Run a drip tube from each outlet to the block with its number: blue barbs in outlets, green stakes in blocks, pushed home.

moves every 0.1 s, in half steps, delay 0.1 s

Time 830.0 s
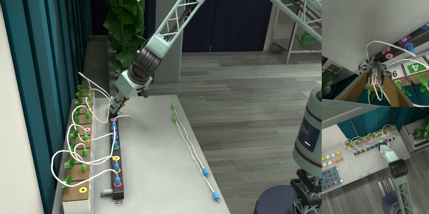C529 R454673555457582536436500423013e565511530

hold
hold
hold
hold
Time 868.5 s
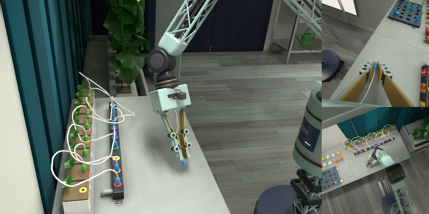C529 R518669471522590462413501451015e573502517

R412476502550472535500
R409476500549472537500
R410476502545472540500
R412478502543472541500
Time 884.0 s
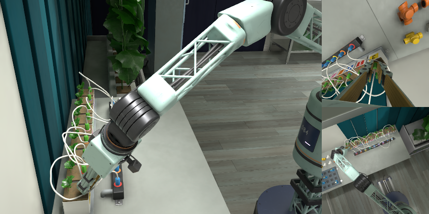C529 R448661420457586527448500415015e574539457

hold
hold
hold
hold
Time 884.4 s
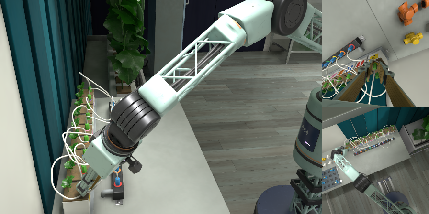C529 R449662419457586527448500415024e574539457

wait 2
R505488497
R516470492
R537442484
R557422480
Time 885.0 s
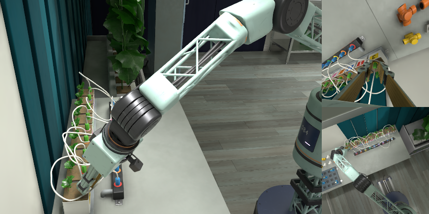C529 R450659419456586526448500415024e576537457

R578410481
R595412484
R610424493
R621438498
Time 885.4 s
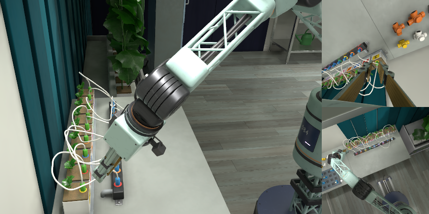C529 R468640415455586526448498414024e592512458

R628456507
R631470512
R619484515
R603494515
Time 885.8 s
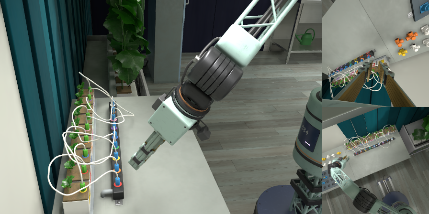C529 R494632416454585525449498414024e609493461

R566500510
R534502506
R511502503
hold
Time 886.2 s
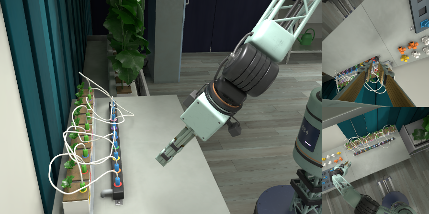C529 R506631418455585526449498414024e614489461

hold
hold
hold
hold
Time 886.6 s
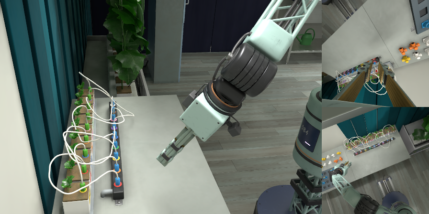C529 R507631418457586526448500415024e614489461

hold
hold
hold
hold
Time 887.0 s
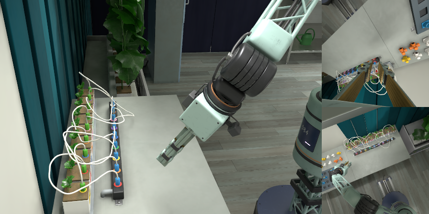C529 R507631418457586526448500415024e614490461

hold
hold
hold
hold
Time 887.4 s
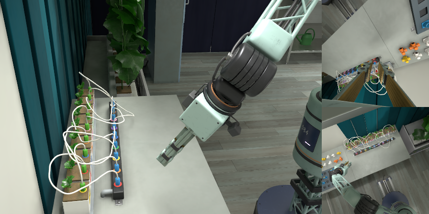C529 R507631418457586526448500415024e614490461

done
